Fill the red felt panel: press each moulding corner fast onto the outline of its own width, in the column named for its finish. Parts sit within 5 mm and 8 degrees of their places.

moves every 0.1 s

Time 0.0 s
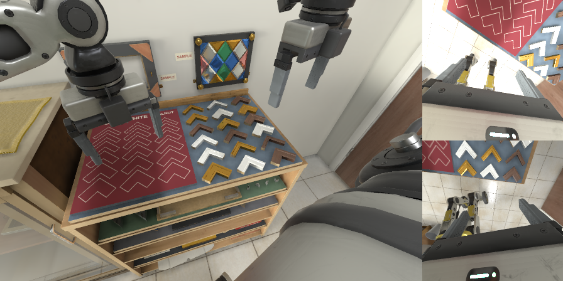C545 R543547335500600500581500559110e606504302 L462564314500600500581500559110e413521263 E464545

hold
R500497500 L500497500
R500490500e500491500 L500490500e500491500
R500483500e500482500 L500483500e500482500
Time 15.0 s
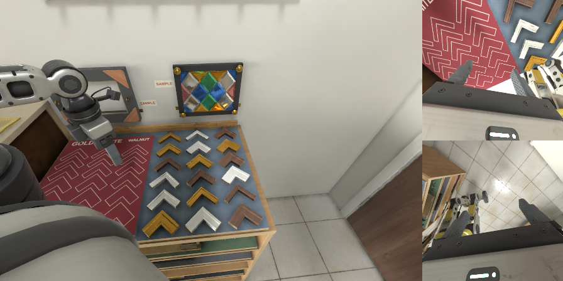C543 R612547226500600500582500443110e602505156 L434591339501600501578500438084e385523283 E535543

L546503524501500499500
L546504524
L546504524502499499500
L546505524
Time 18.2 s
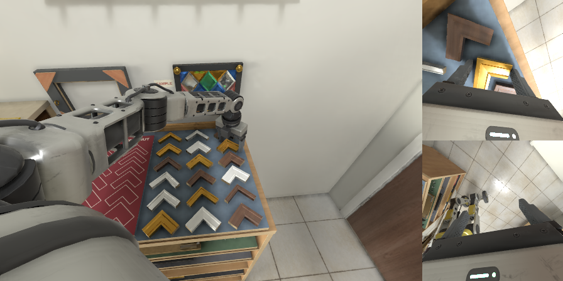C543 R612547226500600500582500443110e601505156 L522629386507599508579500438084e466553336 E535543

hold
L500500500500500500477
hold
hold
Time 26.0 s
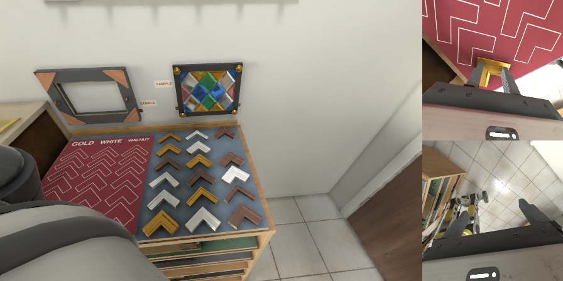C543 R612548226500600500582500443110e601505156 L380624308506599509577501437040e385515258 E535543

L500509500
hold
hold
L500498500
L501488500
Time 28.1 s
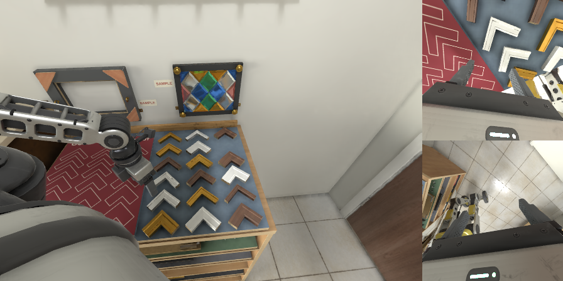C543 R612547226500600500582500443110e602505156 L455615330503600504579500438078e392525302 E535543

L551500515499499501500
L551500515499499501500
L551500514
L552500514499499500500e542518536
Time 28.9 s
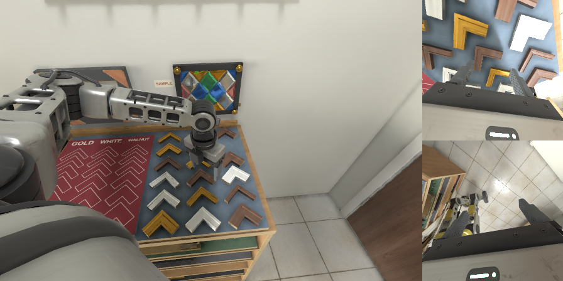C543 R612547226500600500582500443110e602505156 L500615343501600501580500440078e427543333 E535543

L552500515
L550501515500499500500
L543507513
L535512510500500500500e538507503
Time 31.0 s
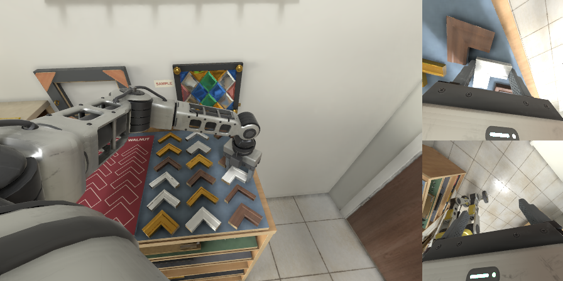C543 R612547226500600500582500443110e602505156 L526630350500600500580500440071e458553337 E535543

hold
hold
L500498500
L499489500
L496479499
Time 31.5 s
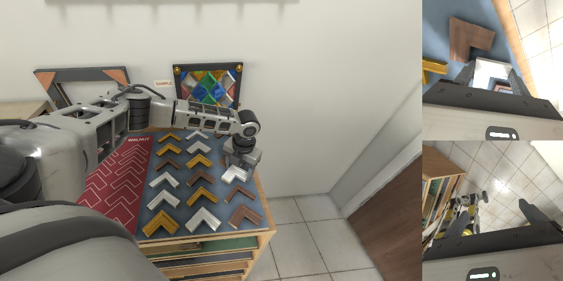C543 R612547226500600500582500443110e602505156 L525626350500600500580500440071e457553337 E535543

L487472496
L478470492
L465477489
L455488485499501501500
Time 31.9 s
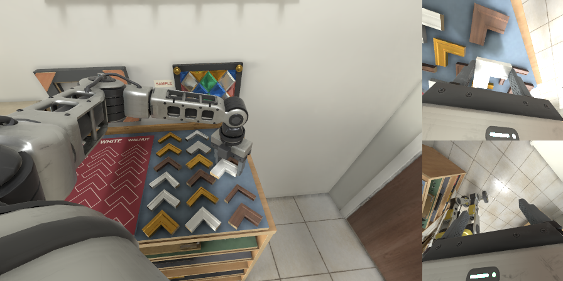C543 R612547226500600500582500443110e602505156 L513616346500600501580500440071e445547337 E535543

L450496483
L449499483e451489486
L449500483e453486483
L449500483500501500500
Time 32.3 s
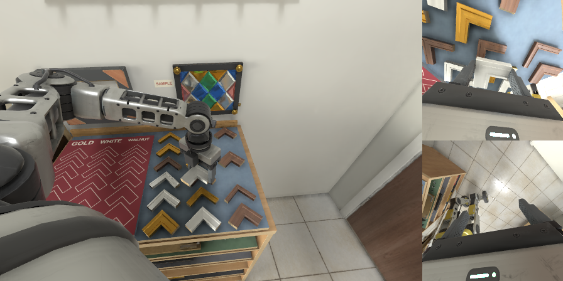C543 R612547226500600500582500443110e602505156 L491615338500600500580500440071e424542331 E535543

L449500483
L449501483
L449500483499501501500
L449500483
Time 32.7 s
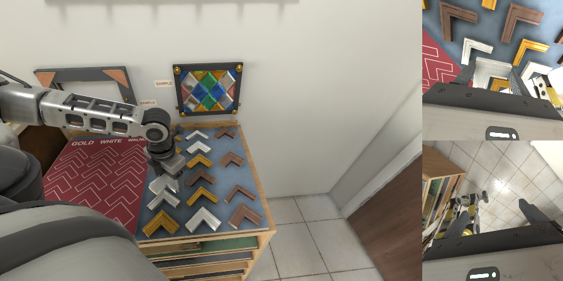C543 R612547226500600500582500443110e602505156 L469615331500600500579500438071e405535318 E535543

L449500483500501500500
L449500483
L448500483
L448500483e480473454
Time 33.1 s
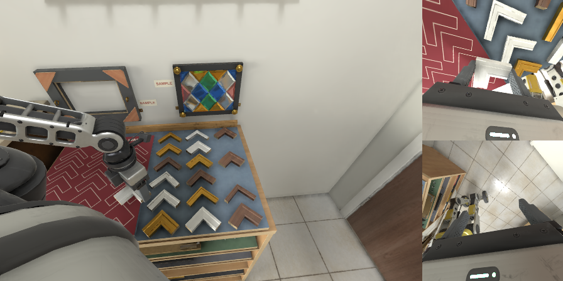C543 R612547226500600500582500443110e602505156 L446615323500600500578500438071e391524299 E535543

L449500483500501501500e485474455
L449500484e490476456
L449500483
L450501483499500500500
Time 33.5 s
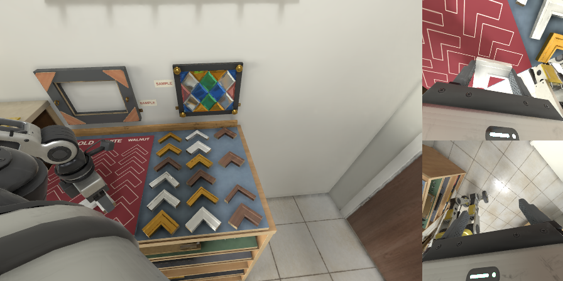C543 R612547226500600500582500443110e602505156 L424615316500600500578500437071e386512280 E535543

L455504485
L463508489500501500500
L474511492
L484512495
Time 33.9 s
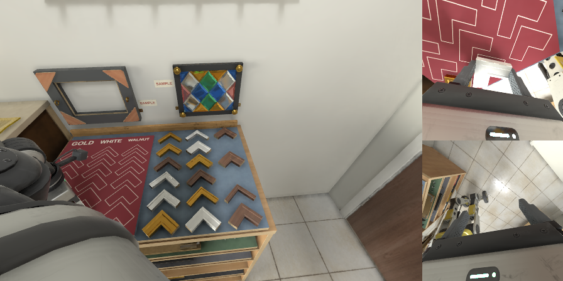C543 R612547226500600500582500443110e602505156 L409619311500600500577500437071e387507273 E535543

L493509498e498505500
L498505499
L499502500
L500501500
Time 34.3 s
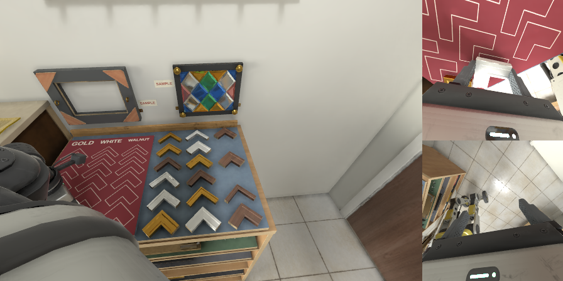C543 R612547226500600500582500443110e602505156 L408621310500600500577500436071e386508273 E535543

hold
hold
L500506500
L500512500
L500513500
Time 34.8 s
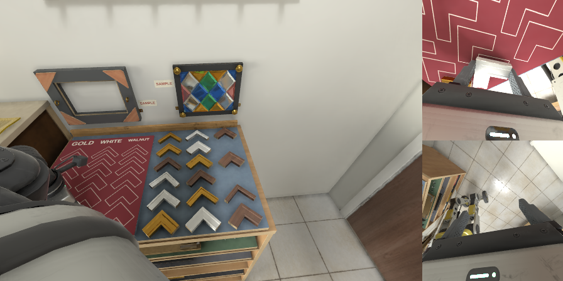C543 R612547226500600500582500443110e602505156 L408624310500600500577500436071e386510275 E535543

L500510500500500500511
L500506500
hold
hold
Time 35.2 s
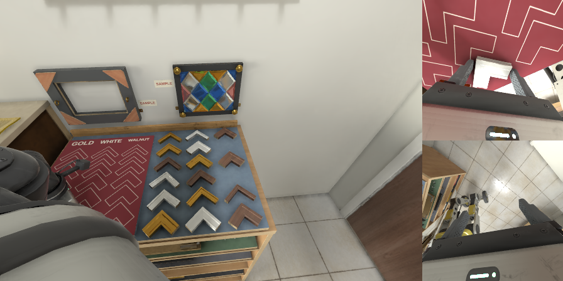C543 R612547226500600500582500443110e602505156 L408627310500600500577500436082e386512277 E535543

L501498500
L501491500
L500486500
L499488500
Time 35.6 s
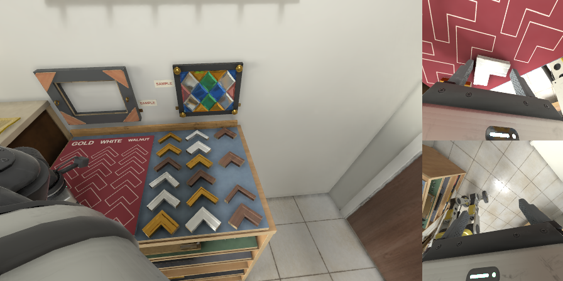C543 R612547226500600500582500443110e602505156 L408623310500600500577500436082e386509275 E535543

hold
L500499500
hold
L500500500500500500460
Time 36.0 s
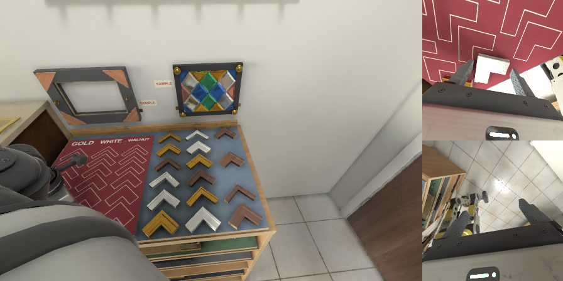C543 R612547226500600500582500443110e602505156 L408622310500600500577500436082e387508274 E535543

L500500500500500500460
L500500500500500500460
hold
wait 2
L500502501
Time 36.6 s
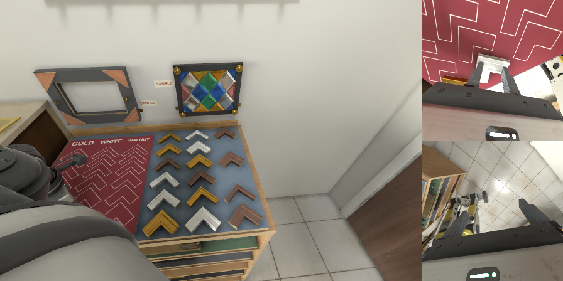C543 R612547226500600500582500443110e602505156 L408622310500600500577500436040e387508274 E535543

L500505500
L500506500
L500504500
hold
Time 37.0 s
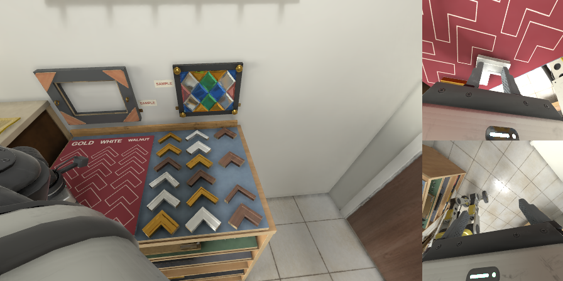C543 R612547226500600500582500443110e602505156 L408624310500600500577500436040e386510276 E535543

L500501500
hold
L500502500
hold
L500502500
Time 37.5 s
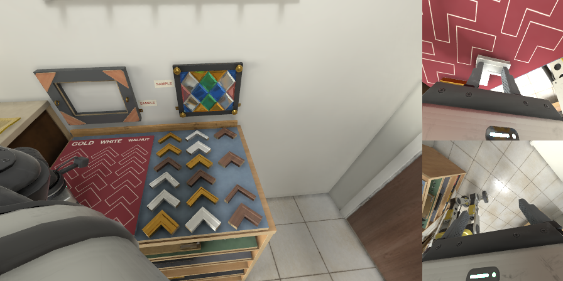C543 R612547226500600500582500443110e602505156 L408624311500600500577500436040e386510276 E535543

L500504500
L500506500
L500508500
hold
hold
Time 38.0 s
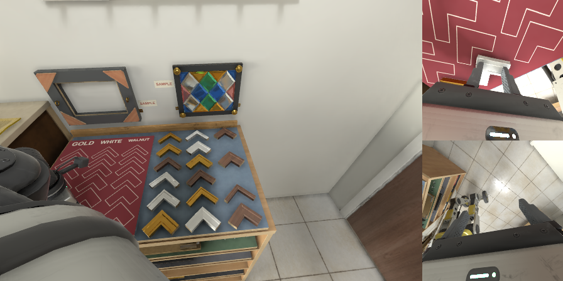C543 R612548226500600500582500443110e601505156 L408624311500600500577500436040e386510276 E535543

L500498500e499500494
L501489501
L505481503
L512480505
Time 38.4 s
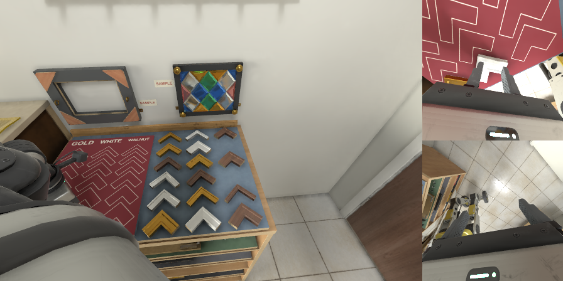C543 R612547226500600500582500443110e602505156 L410619311500600500577500436040e387508273 E535543

L523485511
L533491517499500501540
L542495521499500501540
L547498523499500501540e502526537
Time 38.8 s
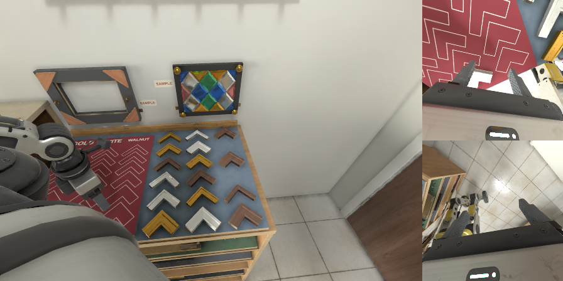C543 R612547226500600500582500443110e602505156 L425615319499600499577500436082e387511280 E535543

L548500524499500501511e505530541
L548501524499500501500
L548501524499500501500
L549500524499500501500
